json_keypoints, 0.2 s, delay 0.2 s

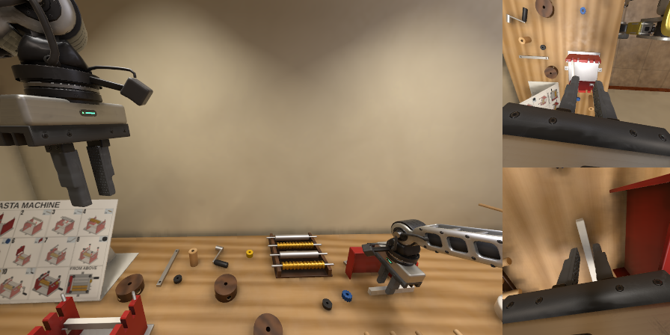R 527 -430 878, 12 0 -99, 99 6 12, 22. L 360 215 1268, 0 0 -100, -98 18 -1, 24. Base. Head -2 15. Camera 133 -3 1365, 96 -3 -26, -3 -100 0
{"right": {"points": [512.1, -430.1, 996.7, 505.6, -430.8, 875.0, 547.6, -428.4, 880.1]}, "left": {"points": [359.3, 215.4, 1388.4, 338.3, 218.8, 1268.3, 381.4, 211.1, 1268.5]}, "base": [0.0, 0.0, 0.000], "head": [-0.027, 0.267]}

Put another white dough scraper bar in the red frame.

{"right": {"points": [513.8, -429.6, 976.8, 507.5, -430.4, 855.1, 549.6, -427.9, 860.3]}, "left": {"points": [359.2, 215.4, 1388.4, 338.2, 218.9, 1268.3, 381.3, 211.1, 1268.6]}}
